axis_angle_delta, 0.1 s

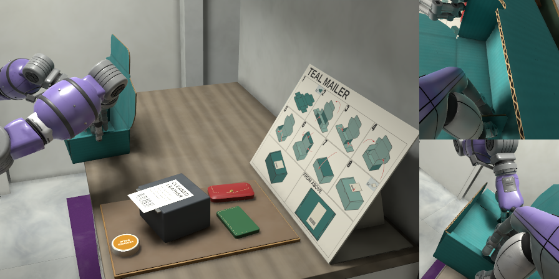R 521 -135 87, -1 11 -99, -11 99 11, 23, tips 15 27 125, 21 65 124, 4 66 125, -13 67 122. L 538 84 32, 51 34 -79, -55 83 0, 0, tips 13 -39 124, 21 -51 126, 3 -51 124, -12 -51 120. Base. Camera 452 -1327 633, 27 86 -44, 95 -30 0

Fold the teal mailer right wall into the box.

right position: 0.1 -0.1 -1.7; rotation: -0.90 0.44 -0.06 0.7; gripper: 2.4; thumb: 0.0 0.0 0.0; index: 0.0 0.1 0.1; middle: 0.0 0.1 0.1; ring: 0.0 0.0 0.0
left position: 0.1 0.0 -0.1; rotation: -0.82 0.57 -0.08 0.1; thumb: 0.9 -3.5 -1.9; index: -0.3 2.6 -1.3; middle: 0.1 0.8 -0.4; ring: 0.1 0.5 -0.3
base: 0.0 0.0 0.0
